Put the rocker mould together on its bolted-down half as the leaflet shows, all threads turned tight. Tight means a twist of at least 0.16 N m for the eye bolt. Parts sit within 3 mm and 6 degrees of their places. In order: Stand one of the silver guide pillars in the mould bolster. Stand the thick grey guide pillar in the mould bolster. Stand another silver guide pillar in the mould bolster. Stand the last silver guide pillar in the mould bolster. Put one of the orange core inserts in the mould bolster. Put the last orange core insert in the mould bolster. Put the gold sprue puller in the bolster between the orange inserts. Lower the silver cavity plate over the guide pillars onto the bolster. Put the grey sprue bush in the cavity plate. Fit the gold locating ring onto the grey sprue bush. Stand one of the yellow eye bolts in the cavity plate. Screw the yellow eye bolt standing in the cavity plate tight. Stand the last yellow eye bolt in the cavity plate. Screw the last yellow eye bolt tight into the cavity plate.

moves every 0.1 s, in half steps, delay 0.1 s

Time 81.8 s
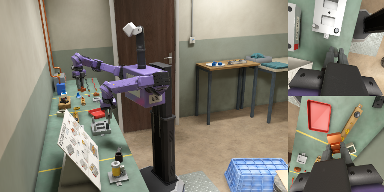C518 R373628722500600500447500415026e396599801 L433651638492595529596500528015e513577591

R496552511500452500500 L460498641500502502500e383458549
R496552511500452500500 L460504641e382464558
R496552511500452500500 L460514639e381472564
R498552511500454500500 L463532633e380486568
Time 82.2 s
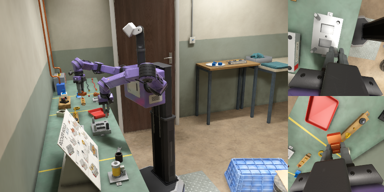C518 R371637724501600500472500404026e397605802 L426651661492595529596500528015e494570601

R498552511500454500500 L470552613
R498550511500454500500 L480568579
R497544509498460500500 L489570543503500504500
R499536506498470500500 L497560517
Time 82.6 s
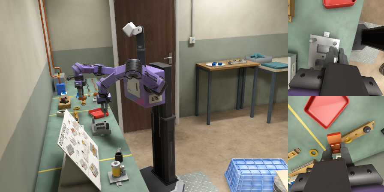C518 R370646725501600501499501400026e398609804 L421660678492595529596500527015e479570610

R503524504500480500500 L501540506
R505512503 L502522502
hold
hold
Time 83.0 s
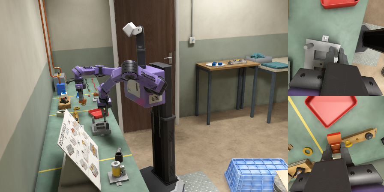C518 R370650726501600500511500401026e398610805 L421667679491595530596501527015e477571611

R502498502
hold
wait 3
R502498500 L500500500
hold
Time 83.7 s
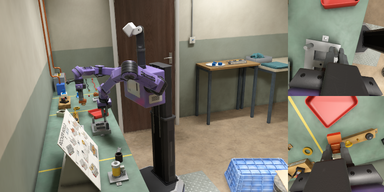C518 R370650726501600500511500401026e398610805 L420667679491595530596501527015e477571611

hold
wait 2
L504504501
L504508499498500498500
L504510499
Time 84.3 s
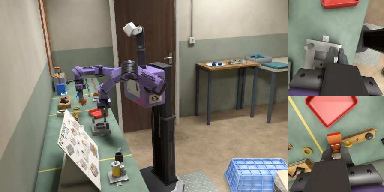C518 R370650726501600500511500401026e398610805 L420667679491595530596501527015e477571611

L502510500
L502510502500500500500
L502510502
hold
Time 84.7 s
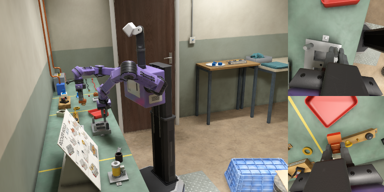C518 R370650726501600500511500401026e398610805 L420668679492595529596500527015e475572611

L504506499
hold
hold
hold
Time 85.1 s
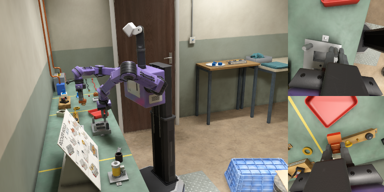C518 R370651726501600500511500401026e398610805 L420669679491595529596500527015e475572611

L502508502
L502516502
L502524502
L502524502500500500513
L502518502
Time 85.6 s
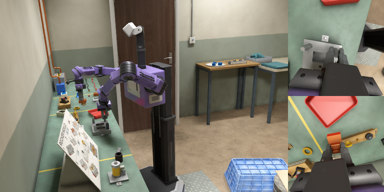C518 R370650726501600500511500401026e398610805 L420672679491595529596500527015e474573612

hold
hold
hold
hold
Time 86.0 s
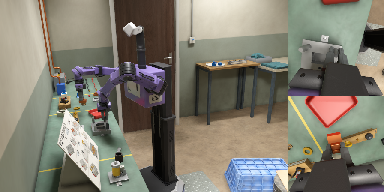C518 R370650726501600500511500401026e398610805 L420673679491595529596500527028e473574612

L504498499
L504486501
R506498499 L504470501e512504486
R512498488 L504448497
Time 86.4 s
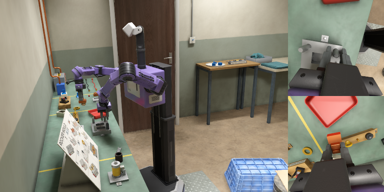C518 R370651726501600500511500401026e398610805 L420673679492595529596500527028e473573612

R522500474500498502500 L504434487498500500500
R541502446500496502500e471510454 L506438454494500499500
R561504422500494500500 L512452419489500498500
R575506399500492500500 L514472386487500496500
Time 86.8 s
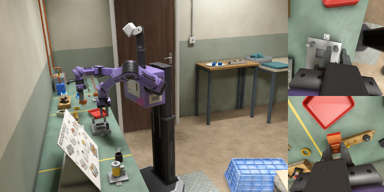C518 R374651720500600501512501401026e395611800 L420662675491596527596501527028e482570608

R582504390498492500500 L515486369485500495500e558514451
R585504385498492500500 L516496361485500495500
R585504385498492500500e463502383 L515500359483500495500
R585506387500492500500e469500371 L517502357481500495500
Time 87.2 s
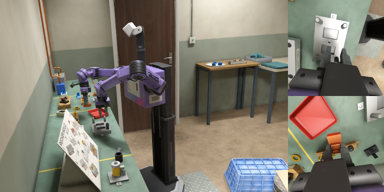C518 R385652704500600500516500401026e390611788 L422659656494598521596501527028e490570602

R585506387500490500500e477504372 L517502357481500493500
R583512387498492500500e488504368 L517502355481500493500
R583520387498492500500e497508370 L515504357483500495500
R578538392498492500500e506524377 L516506361483500495500
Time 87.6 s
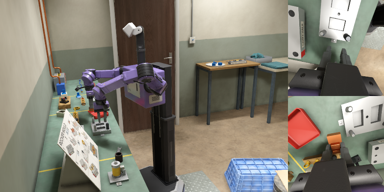C518 R399653685500600501521501402026e385610767 L424659633497599511596500527028e500573596

R571556406498492500500e514540388 L515508371483500495500
R551570432498492500500 L512510398485500497500
R532574462 L510514429489500496500
R514564485 L505510462
